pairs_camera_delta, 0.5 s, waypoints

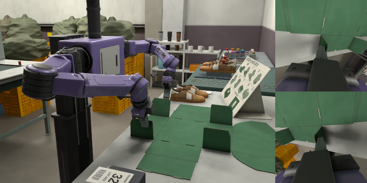R 30 134 1065, 16 75 65, -32 66 -68, 0. L 150 50 1362, -15 98 -15, -32 -19 -93, 0. Base. Camera 508, -1 -96 -28

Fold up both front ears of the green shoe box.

R: position x=+32 y=+24 z=+94 rotation rx=+6.3 ry=+0.6 rz=-2.4 | L: position x=-31 y=+72 z=-67 rotation rx=-6.3 ry=-0.6 rz=+2.4 | base forward=+0 left=+0 turn_left=+0.0
